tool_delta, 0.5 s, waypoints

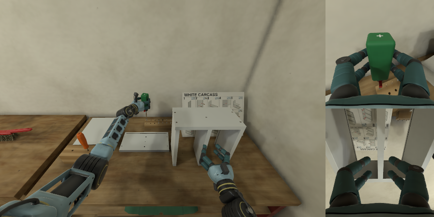R 206 442 344, -4 -1 100, -100 1 -4, 38, tips 19 -27 131, 19 27 131, -19 27 131, -19 -27 131. L -119 421 728, 36 18 91, 93 2 -37, 34, tips 19 24 130, 19 -26 130, -19 -25 130, -19 25 131. Base. Head 18 33. Camera 629, 0 55 84, 100 0 0

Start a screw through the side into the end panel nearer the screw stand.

R500500500500500500499t500499500i500500500m500501500r500499500 L497499499500500500485t500460476i498556454m498555453r498445454 B500500500
